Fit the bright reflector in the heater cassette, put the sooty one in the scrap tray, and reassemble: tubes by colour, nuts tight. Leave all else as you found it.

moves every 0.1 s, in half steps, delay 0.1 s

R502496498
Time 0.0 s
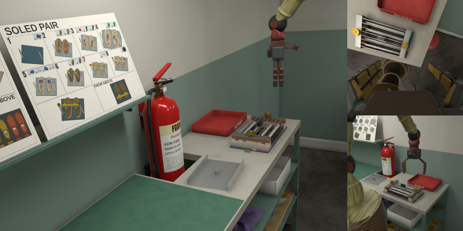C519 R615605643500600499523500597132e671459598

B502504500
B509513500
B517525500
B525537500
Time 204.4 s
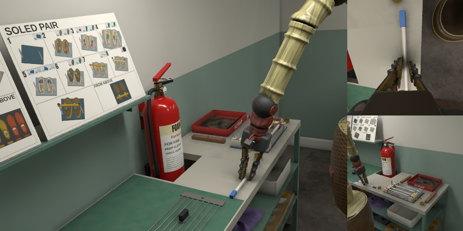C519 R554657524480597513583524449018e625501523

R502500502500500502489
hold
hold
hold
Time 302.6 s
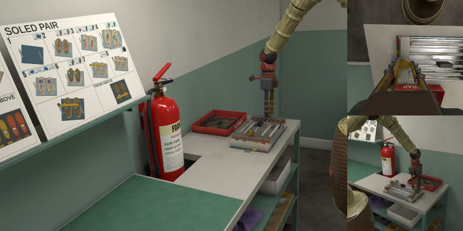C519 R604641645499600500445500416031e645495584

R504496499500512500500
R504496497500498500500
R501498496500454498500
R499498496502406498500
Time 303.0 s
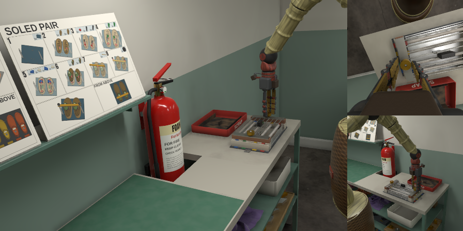C519 R605641645499600500433500426044e645495584

R500496498502380500500
R502496498500374500500
R504496497500374498500
R502498498502374498500
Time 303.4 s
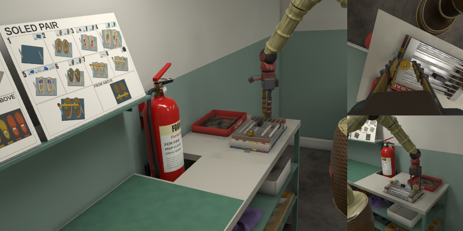C519 R604641645500600500502500400044e645495584

R500496498502374500500
R502496498500374500500
R502496498500376498500
R502496498500376498500
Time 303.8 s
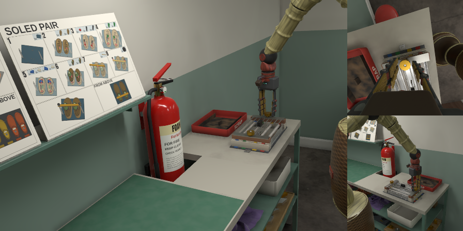C519 R604641645500600501579501439044e645495584

R502496498500374498500
R502496498502374500500
R502496498502374500500
R502496498500376500500
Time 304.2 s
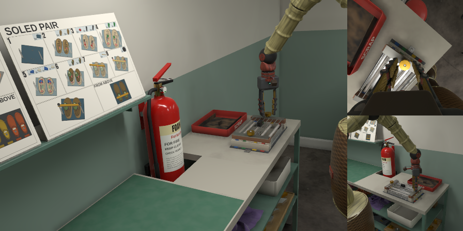C519 R604641645500600500597500523044e645495584

R502496498500376498500
R502498498502374498500
R500498498502374500500
R502496498500374500500
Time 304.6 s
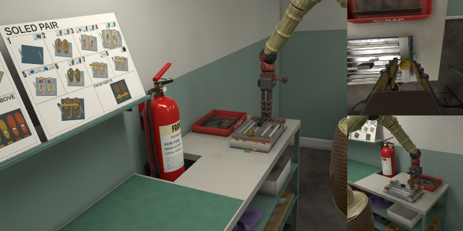C519 R604641645500600500543500590044e645495584

R502496498500374498500
R502496498502374498500
R502496498502376500500
R502496498500376500500
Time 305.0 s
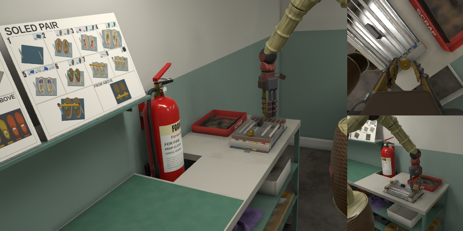C519 R604641645500600500447500585044e645495584

R502496498500376500500
R500498498502374500479
R502496498502374500500
R502496498502382498500
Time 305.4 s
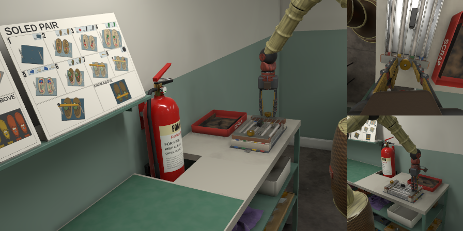C519 R604641645500600500403500523044e645495584

R502496498500424498500
R502496498500470500500
hold
hold
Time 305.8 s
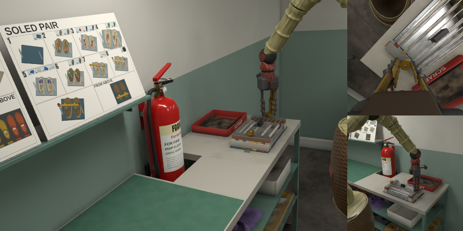C519 R604641645500600500406500467032e645496584

hold
hold
R504496499500550500500
R504496499500600500500
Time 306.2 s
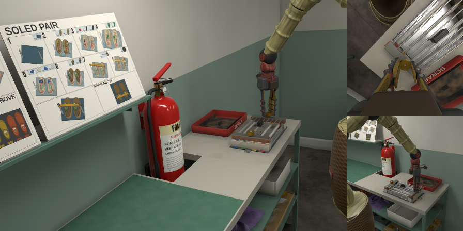C519 R604641645500600500405500469031e645496584

R504496499500624502500
R504496499500626502500
R504496499500626502500
R504496497500626502500
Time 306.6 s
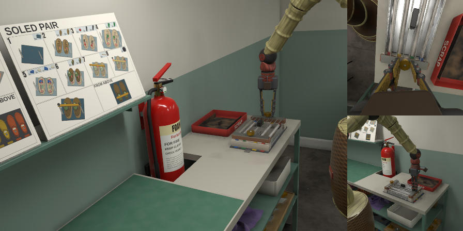C519 R604641645500600500409500541031e645496584

R504496497500628502500
R504496497500628502500
R504496497500628500500
R504496497500626500500
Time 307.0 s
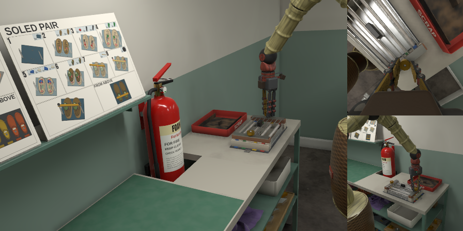C519 R604641645500600500474500597031e645495584

R504496497500626502500
R504496497500626502500
R504496497498628502500
R504496497498628502500
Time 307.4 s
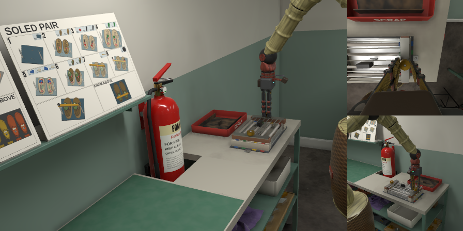C519 R604641645500600501558499581031e645495584

R502496498498626502500
R502496498500626502500
R502496498500626502500
R502496498500626502500
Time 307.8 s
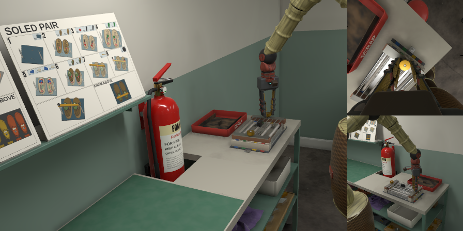C519 R604641645501600500600499505031e645496584

R502496498500624502500
R502496498501624504500
R502496498501624504500
R502496498500624502500
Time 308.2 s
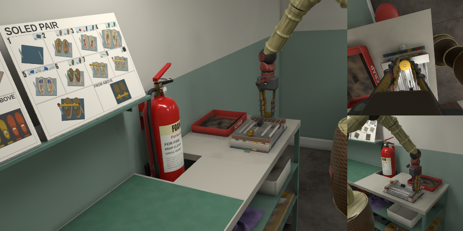C519 R604641645500600500567500426031e645496584

R502496498502624500500
R502496500500624500500
R502496500500626502500
R502496500500618502513
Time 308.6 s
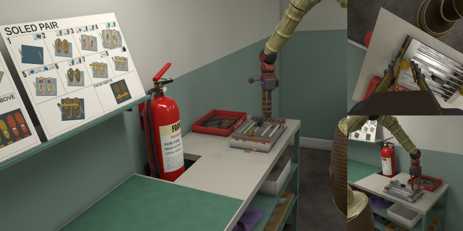C519 R604641645500600500485500401031e645496584

R502496500500580500500
R502496500500536500500
R502494500500512500500
R502496498500498500500
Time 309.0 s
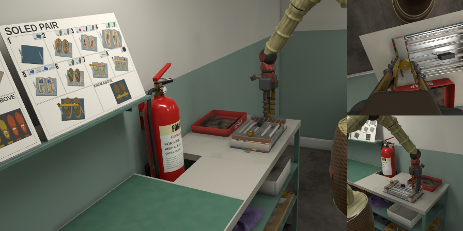C519 R604641645500600500433500426035e645496584

R501496496502452500500
R501498496502406500500
R502496498502380498500
R502496498500374498500
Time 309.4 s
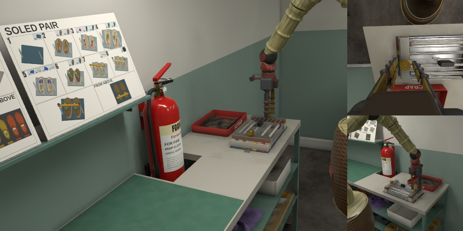C519 R605641645500600501459500409044e645495584

R500496498500374498500
R502498498500376500500
R502496498500374500500
R502496498500374500500
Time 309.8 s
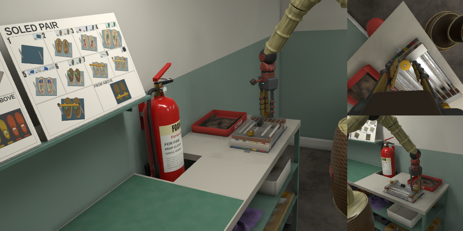C519 R604641645500600500545500411044e645496584

R502496498502374498500
R502498498502376498500
R502496498500376500500
R502496498500374500500
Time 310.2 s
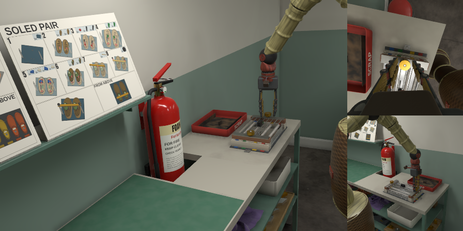C519 R604641645500600501598500479044e645496584

R502496500502374500500
R502496498502374498500
R502496498502374498500
R500496498500374498500
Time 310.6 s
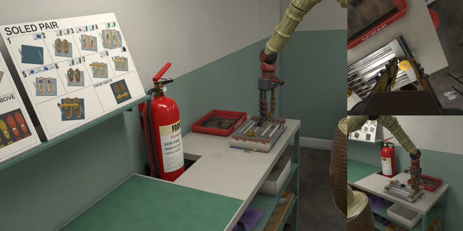C519 R605641645500600500578500563044e645496584

R502496498500376500500
R502496498500376500500
R502498498502374500500
R502498498502374498500
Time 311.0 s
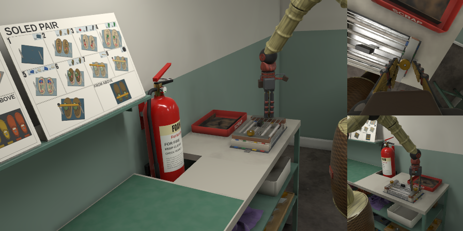C519 R605641645500600500500500600044e645496584

R502496498502374498500
R500496498502376500500
R502496498500376500500
R502496498500374498479
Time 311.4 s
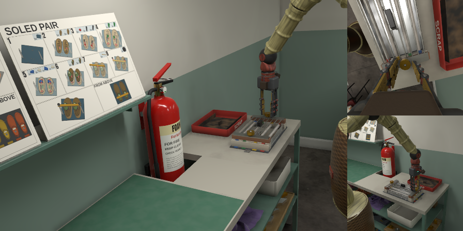C519 R604641645500600501422500563044e645496584

R502496498502374498500
R502496498502382500500
R501496496500424500500
R502496498
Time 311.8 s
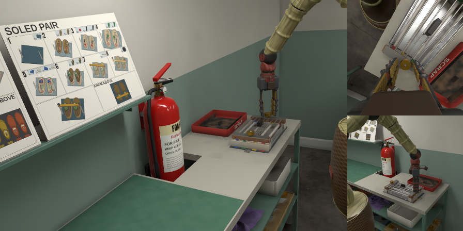C519 R604641645500600501402500480040e645496584

R502498498500496500500
hold
hold
hold
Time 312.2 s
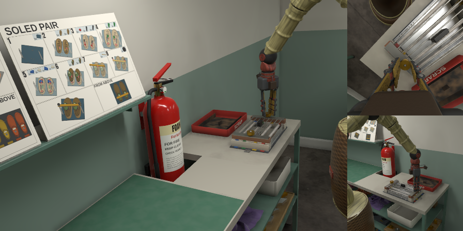C519 R604641645500600500406500467031e645496584

R502498498500550500500
R502498498500598502500
R502498498500624502500
R502498500498624502500
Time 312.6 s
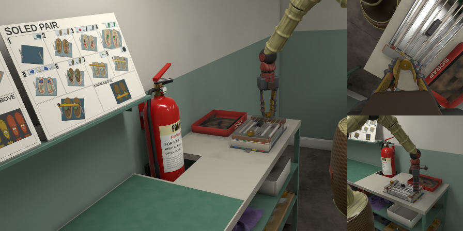C519 R604641645500600501400500500031e645496584

R502498500498624502500
R504498499500624502500
R502498498500624502500
R502498498500624502500
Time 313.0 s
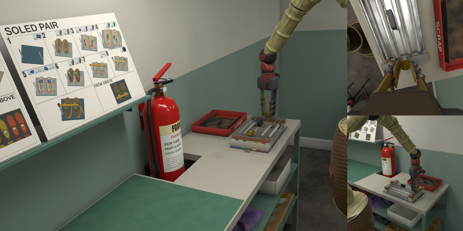C519 R604641645500600500436500577031e645496584

R504498497500626502500
R504498497500626502500
R504498497500624502500
R504498497500624502500
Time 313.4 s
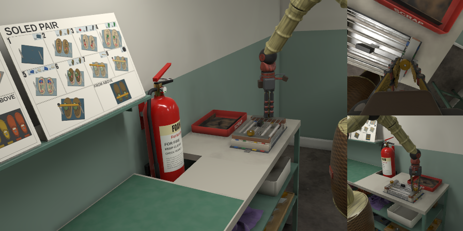C519 R604641645500600500530500595031e645496584

R504498497500624502500
R504498497500624502500
R502498498498624502500
R502498498498626502500
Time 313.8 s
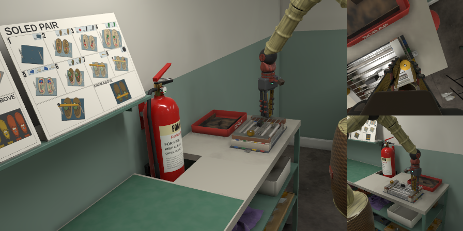C519 R604641645500600501588500548031e645496584

R504498497498626502500
R504498497500624502500
R504498497500624502500
R504498497500624502500
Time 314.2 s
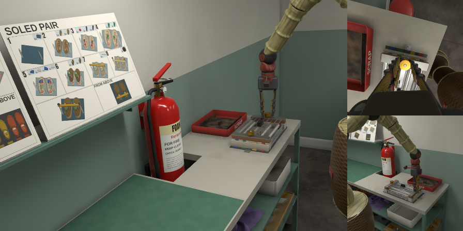C519 R604641645500600500592500462031e645496584

R504498497500626502500
R502498498500626502500
R502498498500624502500
R502498498500624502500
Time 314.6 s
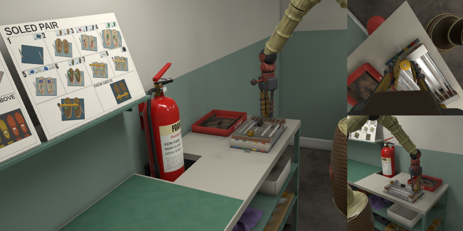C519 R604641645500600500518500402031e645496585

R502496498500624502500
R502496498500618500513
R502496498500580500500
R502496498500538500500
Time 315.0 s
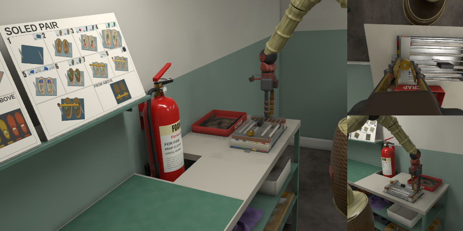C519 R604642645500600500439500421031e645496584

R502496498500512500500
R502496498500496500500
R502496498500452500500
R502496498500406500500
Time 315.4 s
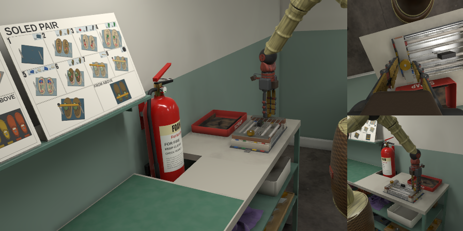C519 R604641645500600500433500426044e644496584

R502496498500380500500
R502498498502376500500
R502498498502374500500
R502496498500374498500
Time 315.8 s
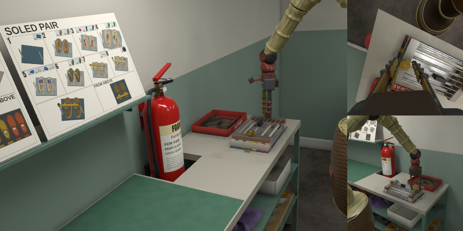C519 R605642645500600500502500400044e645496584

R500496500500374498500
R500496500500376500500
R502496498502376500500
R504496497502374500500
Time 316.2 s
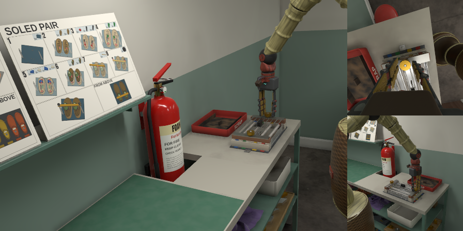C519 R604642645500600500579500439044e645496585

R501496496502374498500
R502496498500374498500
R500496498500374498500
R502498500500376500500
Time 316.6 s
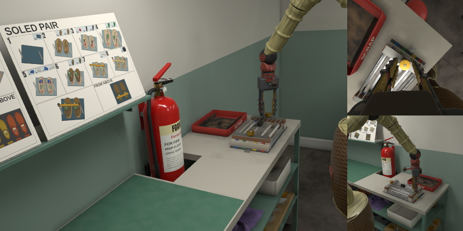C519 R604641645500600500594500534044e645496585

R502498498502376500500
R502496498502374500500
R502496498502374498500
R502496498502374498500
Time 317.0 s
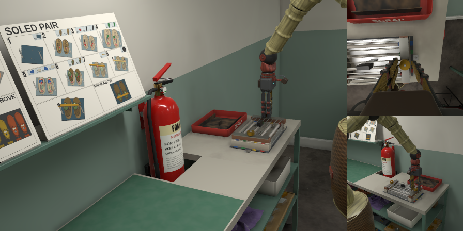C519 R604642645500600500543500590044e645496584

R502496498500374498500
R502496498500376500500
R502496498500376500500
R502498498502374500500
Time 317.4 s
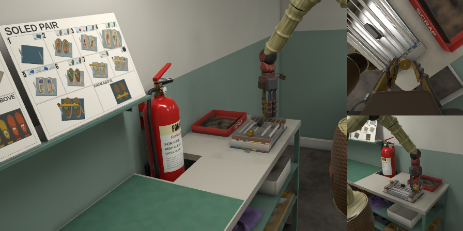C519 R604641645500600500457500590044e645496585

R500496498502374498500
R501496496502374498480
R502496498500376500500
R502496498500384500500
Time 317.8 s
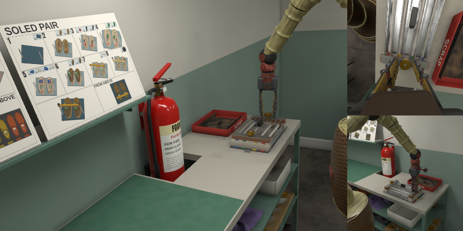C519 R604642645500600500403500523044e644496584

R502496498500424500500
hold
R502496498500494500500
hold
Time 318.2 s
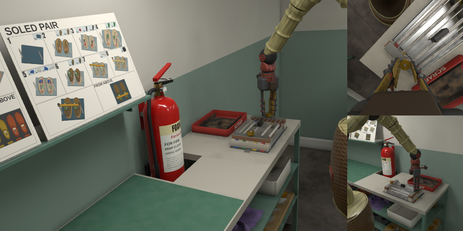C519 R604642645500600500405500467032e645496585

hold
R504496497502502500491
hold
hold
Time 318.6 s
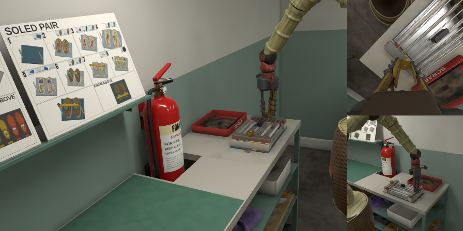C519 R604642645500600500406500467031e645496584

R504496497500550500500
R504496497500600500500
R504498497498624500500
R504498497498626502500
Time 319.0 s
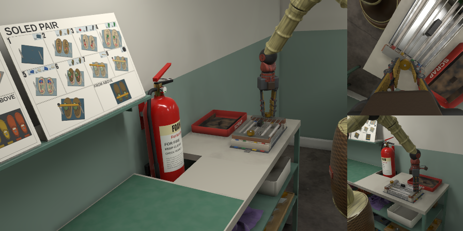C519 R604642645500600501400500499031e645496584

R504498497500626502500
R504498497500626502500
R504498497500626502500
R504498497498628502500
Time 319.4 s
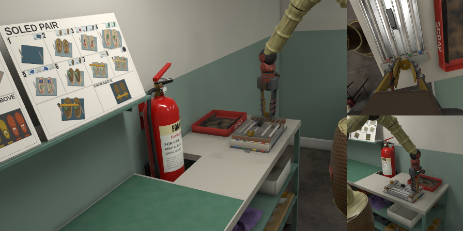C519 R604642645500600501444500583031e645496584

R502498498500628502500
R502498498500626502500
R502498498500624502500
R502498498500624502500
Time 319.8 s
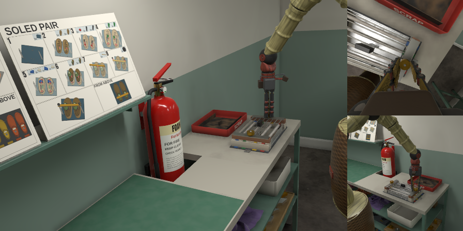C519 R604642645500600500519500598031e645496585

R502498498500624502500
R502498498498624502500
R502498498498624502500
R502498500498626502500
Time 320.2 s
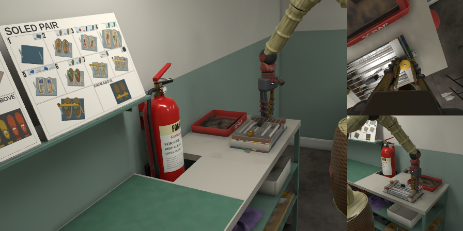C519 R604642645500600501588500548031e645496584

R502496500500626502500
R502496500500624502500
R502496500500624502500
R502496500500624502500
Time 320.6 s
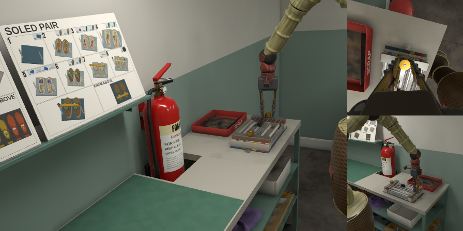C519 R604642645500600500592500462031e644496585

R502496500500626502500
R502496500502626502500
R504496499502624502500
R504496499502624502500
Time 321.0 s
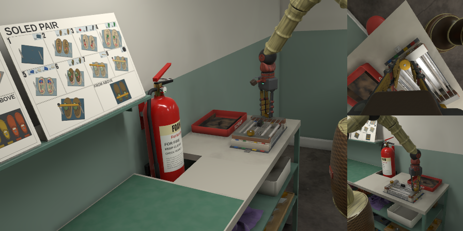C519 R604642645500600500529500404031e644496585

R504496499500624502500
R504496499500618500513
R504496499500580500500
R504496499500538500500
